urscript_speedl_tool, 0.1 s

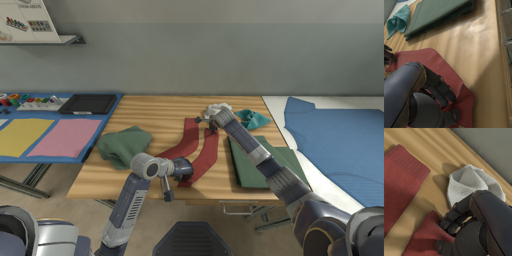R 112 589 498, 0 100 0, 1 0 100, 17, tips 15 29 125, 21 61 126, 4 61 125, -12 59 122, -28 61 109. L -32 589 227, 1 100 0, -87 1 -49, 12, tips 15 -33 125, 21 -60 126, 4 -60 126, -12 -60 122, -28 -65 110. Base. Head 0 49. Camera 726, 0 75 66, 100 0 0

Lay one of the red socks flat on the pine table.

speedl(in_tool([0.000, 0.000, 0.000, 0.00, 0.00, 0.00]), a=5) # right
rq_move(240) # right
set_thumb([0.000, 0.012, 0.000]) # right
set_index([0.000, -0.014, 0.000]) # right
set_middle([0.000, 0.000, 0.000]) # right
set_ring([0.000, -0.017, 0.001]) # right
set_little([-0.001, -0.021, 0.000]) # right
speedl(in_tool([0.000, 0.000, 0.000, 0.00, 0.00, 0.00]), a=5) # left
rq_move(253) # left
set_thumb([-0.007, -0.020, 0.001]) # left
set_index([0.000, 0.015, 0.001]) # left
set_middle([0.000, 0.014, 0.001]) # left
set_ring([0.000, 0.015, 0.000]) # left
set_little([0.000, 0.018, 0.000]) # left
set_base([0.000, 0.000, 0.00])
set_head([0.00, 0.00])
